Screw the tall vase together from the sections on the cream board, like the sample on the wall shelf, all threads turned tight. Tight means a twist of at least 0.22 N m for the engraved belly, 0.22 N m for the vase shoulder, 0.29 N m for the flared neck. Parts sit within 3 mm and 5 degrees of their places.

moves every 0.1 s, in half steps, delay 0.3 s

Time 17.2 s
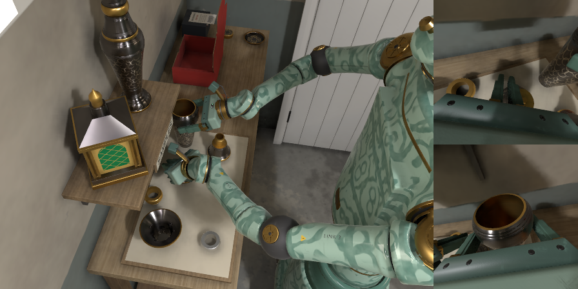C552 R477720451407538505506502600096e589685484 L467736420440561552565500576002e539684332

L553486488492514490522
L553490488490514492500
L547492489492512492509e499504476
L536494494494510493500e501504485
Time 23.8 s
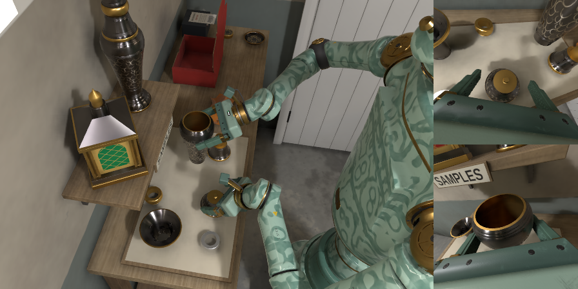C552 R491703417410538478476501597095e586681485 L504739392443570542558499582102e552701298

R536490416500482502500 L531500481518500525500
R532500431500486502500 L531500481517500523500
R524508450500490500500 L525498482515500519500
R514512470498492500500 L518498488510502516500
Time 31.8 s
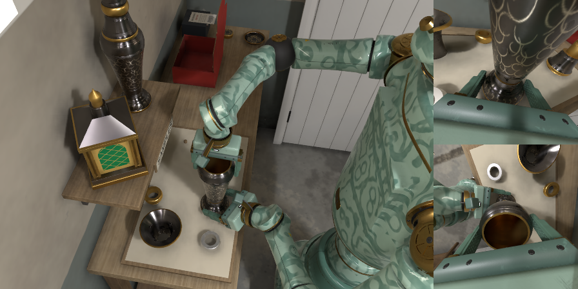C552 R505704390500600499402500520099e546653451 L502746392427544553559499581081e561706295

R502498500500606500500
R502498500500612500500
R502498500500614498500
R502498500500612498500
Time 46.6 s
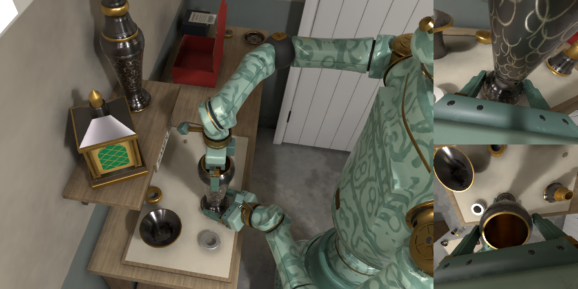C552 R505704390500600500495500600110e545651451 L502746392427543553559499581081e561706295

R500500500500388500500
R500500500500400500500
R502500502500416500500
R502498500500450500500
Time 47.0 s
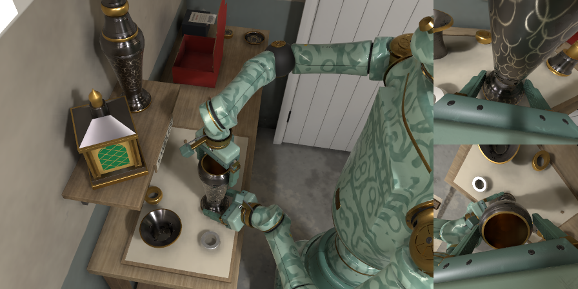C552 R505704390500600500422500563110e546657450 L502746392427543553559499581081e561706295

hold
hold
R500500500500500500484
hold
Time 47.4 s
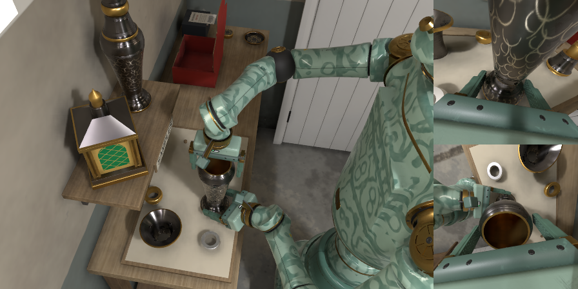C552 R505704390500600500402500518110e547661449 L502746392427543553559499581081e561706295

hold
hold
R500500500500506500500
R500500500500534500500
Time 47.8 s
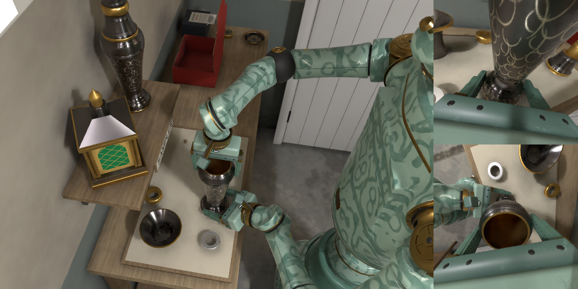C552 R505704390500600500402500518100e547661448 L502746392427543553559499581081e561706295

R500500500500568500500
R500500500500592500500
R500498500500602500500
R500498500500606500500
R500498500500610500500
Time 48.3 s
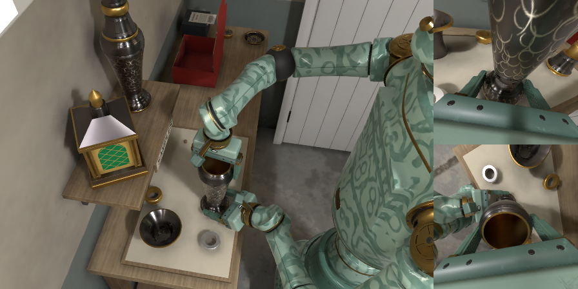C552 R505704390500600500413500550100e546658449 L502746392427543553559499581081e561706295

R500498500500610500500
R500498500500608500500
R500498500500610500500
R500498500500610500500
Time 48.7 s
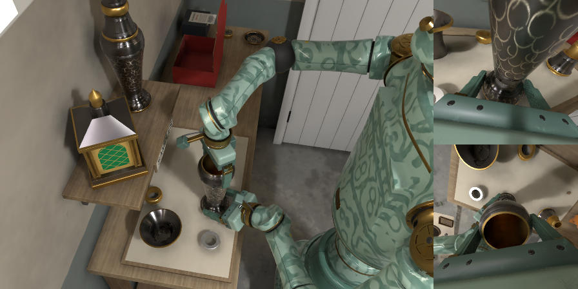C552 R505705390500600500474500597100e545652451 L502746392427543553558499581081e561706295

R500498500500610500500
R500498498500608500500
R500498498500608500500
R500498498500610500500
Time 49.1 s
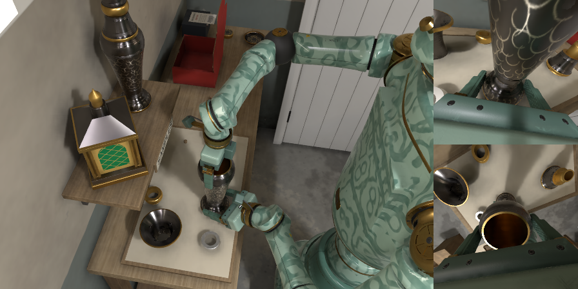C552 R505705390500600500552500585100e545646451 L502746392427543553558499581081e561706295

R500498498500610500500
R500496498500610500500
R500496498500608500500
R500496498500610500500
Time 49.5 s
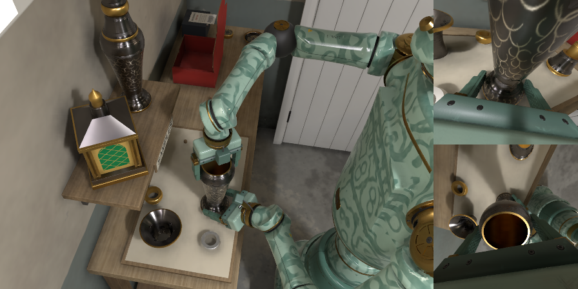C552 R505705391500600500598500522100e544640451 L502746392427543553558499581081e561706295

R500496498498610500500
R500496498498610500500
R500496498500610500500
R500496498500610500500
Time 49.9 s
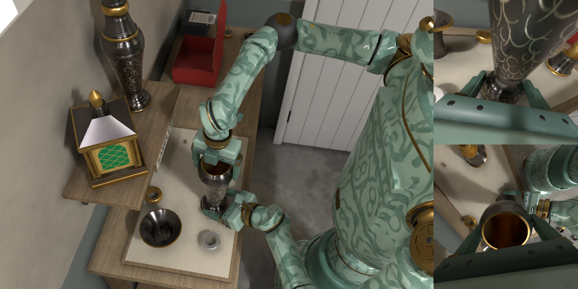C552 R505705391500600500583500444100e544634450 L502746392427543553558499581081e561706295

R500496498498608500500
R500496498498610500500
R499496496498610500500
R499496496498610500500e501460479
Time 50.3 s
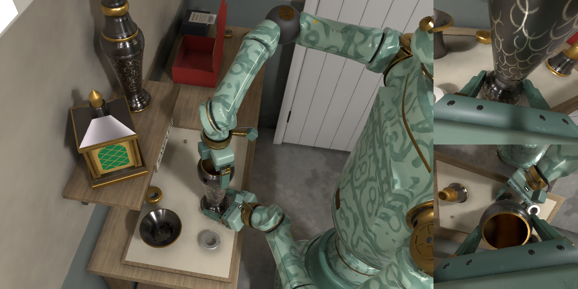C552 R505705391500600500527500404100e544629448 L502746392427543553558498581081e561706295

R499496496498608500500
R499496496498610502500
R497496497498608502500
R497496497498602502500
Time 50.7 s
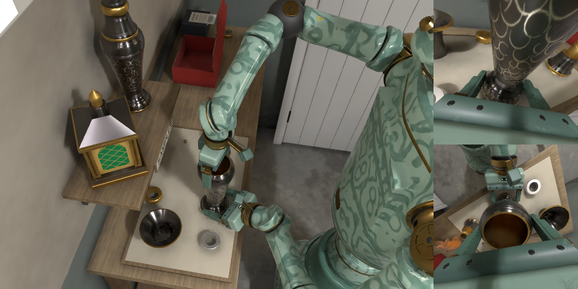C552 R506705391501600501440501420100e545620443 L502746392427543553559499581081e561706295

R497496497498596502500
R499496496498586502500
R499496496498574502500e511462465
R500496498498562502500e516448445
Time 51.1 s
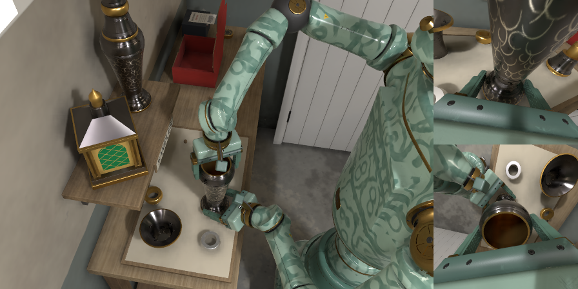C552 R506705391501600500401501483100e545614438 L502746392427543554559498581081e561706294

R498496500498538502500
R498498500500514502500
hold
R498498502
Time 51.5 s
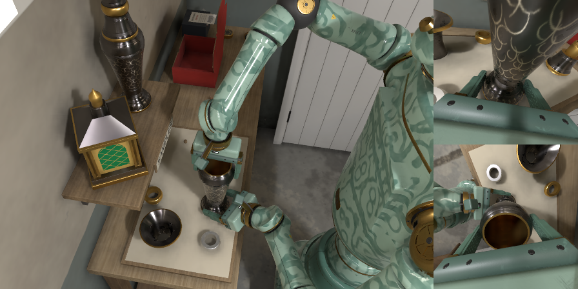C552 R506705390500600500405500531099e548607431 L503746392428543554560499580080e560706294

R498498502500504500511
hold
hold
hold
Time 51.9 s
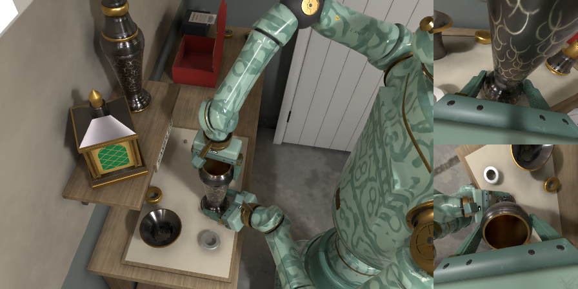C552 R506705390500600500405500532101e548607431 L503746392428543554560499580080e561706294

R500498500
R500492500500492500500
R502484500500480500500
R502474502500464502500e501500524 L500502500500500500500
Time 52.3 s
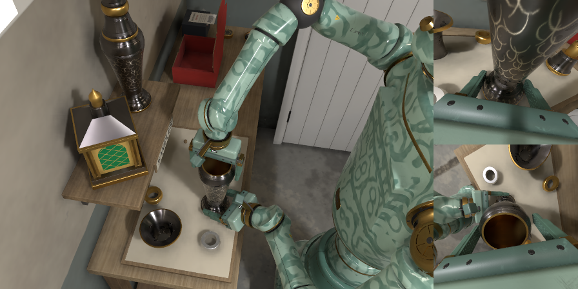C552 R505705390500600500406500534110e548606430 L503746392428543554559499581080e561706294

R500464502500448502500 L500502500500502500500
R501460506501430504500
R504460507501416506494
R507468515500406508500e504516565
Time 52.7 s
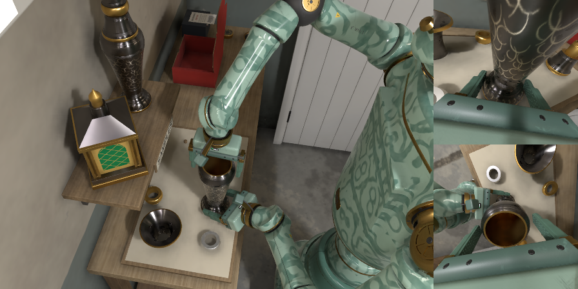C552 R506701390500600500401500515110e548606435 L503746392427543554559499581080e561706294

R509476523500402510489e506522572
R511482532503400514500e513520575
R516482535505400515487
R519488541508402517500
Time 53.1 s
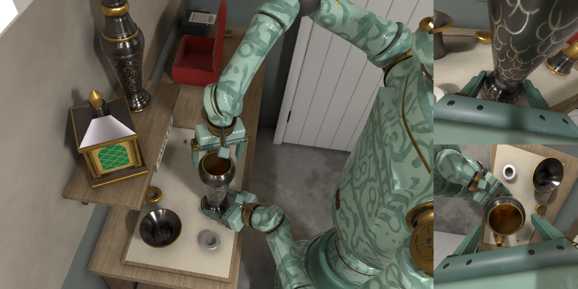C552 R506693392495600498411495454093e550608447 L503746392427543554559499580080e561706294

R521492547510402516487
R521498549514402517500
R519502547517400519493
R516508546518402518500
